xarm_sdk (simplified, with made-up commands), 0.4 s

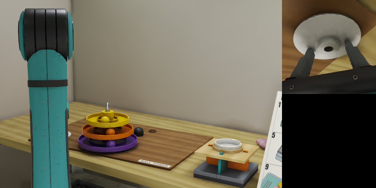R 367 608 28, 20 39 -90, -89 45 -1, 63. Camera -343 -861 507, 59 78 -21, 80 -61 1
arm.set_servo_cartesian([367.2, 608.4, 27.7, -179.6, 26.0, -116.4])
arm.set_gripper_position(483)

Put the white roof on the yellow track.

arm.set_servo_cartesian([367.8, 607.7, 31.7, -179.6, 26.0, -116.4])
arm.set_gripper_position(282)
